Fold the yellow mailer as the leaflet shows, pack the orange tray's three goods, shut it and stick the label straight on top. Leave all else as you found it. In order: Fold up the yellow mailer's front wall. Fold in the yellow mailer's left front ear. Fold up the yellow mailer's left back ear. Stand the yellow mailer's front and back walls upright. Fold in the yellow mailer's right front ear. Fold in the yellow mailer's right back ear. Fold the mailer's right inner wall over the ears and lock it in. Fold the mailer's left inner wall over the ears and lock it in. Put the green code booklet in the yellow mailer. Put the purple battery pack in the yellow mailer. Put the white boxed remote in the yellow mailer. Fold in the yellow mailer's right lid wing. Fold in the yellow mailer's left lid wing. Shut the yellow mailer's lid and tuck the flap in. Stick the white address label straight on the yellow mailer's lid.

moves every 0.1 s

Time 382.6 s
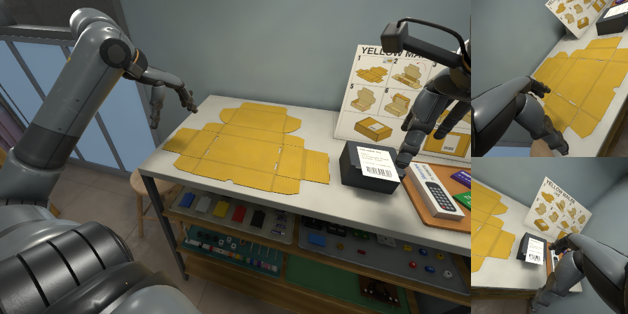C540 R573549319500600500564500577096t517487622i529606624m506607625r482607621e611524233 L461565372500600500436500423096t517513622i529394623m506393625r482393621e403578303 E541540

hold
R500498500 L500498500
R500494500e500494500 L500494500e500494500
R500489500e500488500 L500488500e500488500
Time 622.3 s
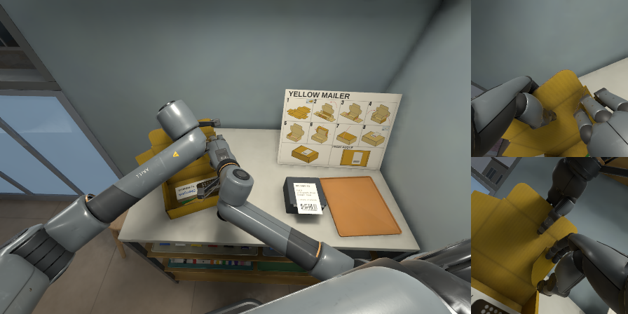C550 R484632362481582554473442577048t517514624i526578625m506579625r484580621e572621266 L463620372496599511533512406000t516461623i524448625m506447624r487447621e418594274 E483550

R535494481 L501500497t503477490i499514494m500506498r500504498
R529494483i500502500 L501500498t501492497i500505498m500502499r500501499
R520495488i500501500 L500498499t500501500i500499500m500499500r500499500
R510497494 L499489499t500501500i500499500r500499500
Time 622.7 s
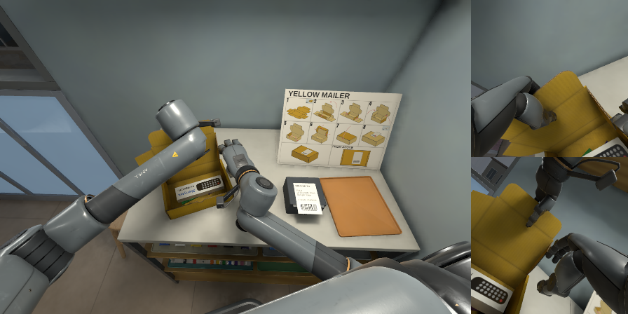C550 R496629355480582554473442577050t517514624i527580624m506580625r484580621e582619257 L463619371496599510533511406000t516462624i524447625m506446624r487446621e417594273 E483550

L498476500t500501500i500498500m500498500r500498500
Ri500499500 L498462500t500501500i500498500m500497500r500497500
L496455499
R500500500 L492460497500500497500t500507500i501492500m500492500r499492500e492487506
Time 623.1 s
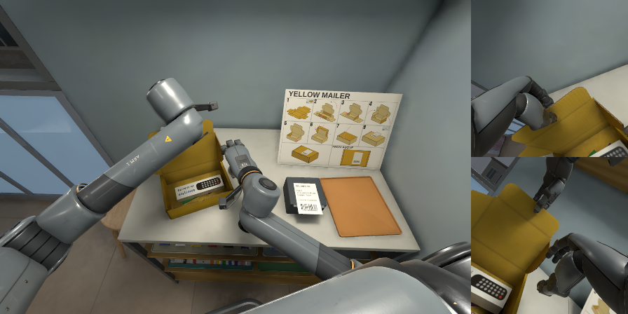C550 R497629354480582554473442577050t517514624i527580624m506580625r484580621e583618256 L462604370496599510533511406004t516464624i524444625m506443624r487444621e417590276 E483550

R500498500t500503500i500498500m500497500r500497500 L485470495501500494500t501512500i501486500m500487500r499492499
R497489501497500499500t500505500i500495500m500495500r500495500 L472484492502500490500t501516500i502483500m500487500r499488500
R493477502493500498500m500495500e498497525 L461495489504501485500t500514500i501485500m500486501r499486500
R489463503490500496500t500505500i500495500m500495500r500495500e490497539 L455501487504501483500t500509500
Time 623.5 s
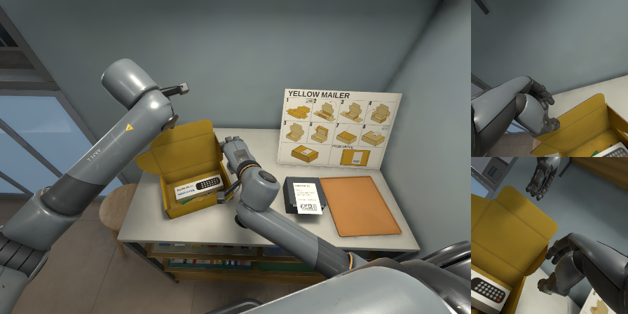C550 R496624355481585550472447580042t517518624i526576625m506576625r485576621e582618261 L451596367512598514534509406035t517479624i526427625m506429624r485431621e408591269 E483550

R486454503487500495500t500500499i500500501m500499500e478498549 L454501487504501483500r499492500
R483451504484500494500t500508499i500496500m500498500e464496556 L455501487504501482500m500498500
R480452506483500494500t500501500i500498500r500499500e453491558 L457502488505500482500
R475460508483500494500t500505500i500495499m500497500 L462506493505500483500
